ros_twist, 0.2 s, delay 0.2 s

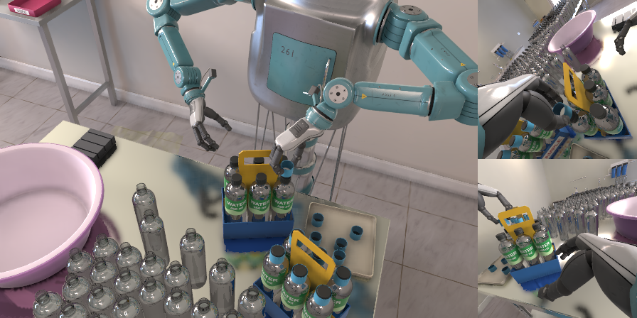R 346 -132 166, -9 81 -57, 99 11 0, 77, tips 15 1 124, 22 93 125, 4 92 125. L 435 123 265, 0 -1 -100, -86 51 -1, 27, tips 15 -25 124, 21 -67 125, 4 -68 125. Base. Camera 1123 385 1003, -61 -36 -71, -52 85 2

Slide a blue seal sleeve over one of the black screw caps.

right_twist: {linear: {x: 0.000, y: 0.000, z: 0.000}, angular: {x: 0.00, y: 0.00, z: 0.00}}
right_gripper: {position: 0.077}
right_thumb: {thumb_x: 0.000, thumb_y: 0.000, thumb_z: 0.000}
right_index: {index_x: 0.000, index_y: 0.000, index_z: 0.000}
right_middle: {middle_x: 0.000, middle_y: 0.000, middle_z: 0.000}
left_twist: {linear: {x: 0.000, y: 0.000, z: 0.000}, angular: {x: 0.00, y: 0.00, z: 0.00}}
left_gripper: {position: 0.012}
left_thumb: {thumb_x: 0.000, thumb_y: 0.000, thumb_z: 0.000}
left_index: {index_x: 0.000, index_y: 0.000, index_z: 0.000}
left_middle: {middle_x: 0.000, middle_y: 0.000, middle_z: 0.000}
cmd_vel: {linear: {x: 0.000, y: 0.000}, angular: {z: 0.00}}
